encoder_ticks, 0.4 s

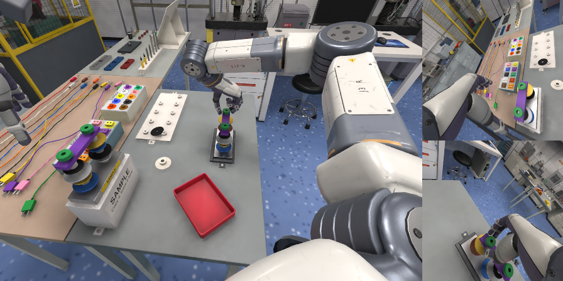R joints 109 52 -116 91 -102 108 -41, 541 -416 138, 0 1 -100, -27 -96 -1, 30, tips 15 24 124, 23 69 125, 6 69 125, -10 41 62, -22 40 56. L joints 105 29 -72 106 73 -101 73, 524 63 328, 0 0 -100, -100 0 0, 96, tips 15 12 123, 21 -106 124, 4 -106 125, -13 -107 122, -28 -104 102. Torso joints 603. Base. Head -36 45. Camera 117 -48 538, 58 -42 -70, -58 -81 0
3286,2634,733,3079,893,3276,1585,30,15,24,124,23,69,125,6,69,125,-10,41,62,-22,40,56,3245,2377,1226,3257,2882,894,2875,96,15,12,123,21,-106,124,4,-106,125,-13,-107,122,-28,-104,102,603,0,0,2048,1643,2555

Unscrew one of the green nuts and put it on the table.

3260,2521,672,2765,1227,3362,2001,30,15,25,124,23,70,125,6,68,125,-10,41,65,-22,40,59,3244,2377,1225,3258,2881,895,2876,96,15,12,123,21,-106,124,4,-106,125,-13,-107,122,-28,-104,102,604,0,0,2048,1643,2555
